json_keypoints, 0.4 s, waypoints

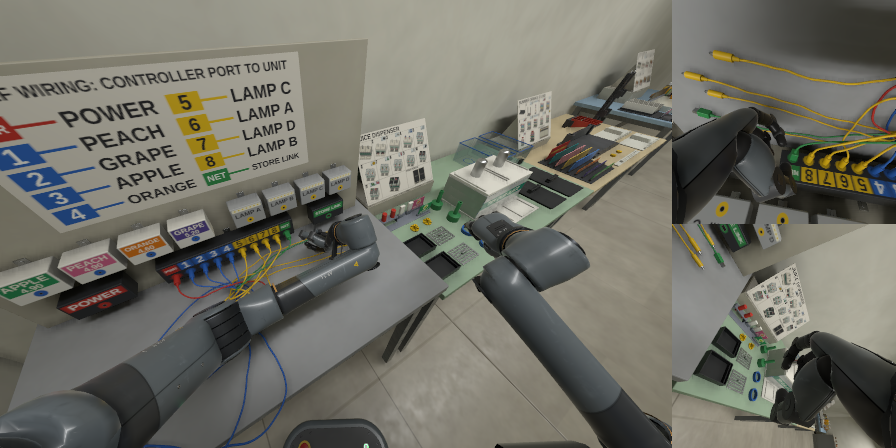R 472 -376 210, 26 -53 -81, 96 22 17, 16, tips 17 24 108, 26 68 109, 6 44 75, -13 40 67. L 599 87 103, 37 92 -14, -34 28 90, 12, tips 17 -27 108, 26 -66 109, 6 -44 75, -13 -40 67. Base. Camera 132 -3 621, 71 -2 -70, -3 -100 0
{"right": {"points": [440.5, -312.4, 307.3, 455.0, -379.5, 207.3, 489.4, -371.7, 213.4], "thumb": [17.1, 23.8, 108.0], "index": [25.9, 68.5, 108.6], "middle": [5.6, 43.9, 75.0], "ring": [-13.1, 40.5, 66.6]}, "left": {"points": [554.1, -23.4, 120.3, 593.3, 91.1, 117.2, 603.9, 82.3, 88.7], "thumb": [17.3, -26.9, 107.5], "index": [25.7, -66.4, 108.7], "middle": [5.6, -43.9, 74.7], "ring": [-13.1, -40.5, 66.8]}, "base": [0.0, 0.0, 0.000]}

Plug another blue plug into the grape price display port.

{"right": {"points": [440.8, -312.2, 307.2, 455.1, -379.4, 207.2, 489.7, -371.5, 213.3], "thumb": [17.1, 23.7, 108.0], "middle": [5.6, 43.9, 74.4], "ring": [-13.3, 40.7, 66.0]}, "left": {"points": [501.3, -10.5, 178.0, 542.1, 99.0, 146.7, 557.3, 82.5, 124.6], "thumb": [17.3, -27.0, 107.5], "index": [26.1, -65.8, 108.7], "middle": [5.6, -44.3, 74.7], "ring": [-13.4, -40.5, 66.9]}, "base": [0.0, 0.0, 0.001]}
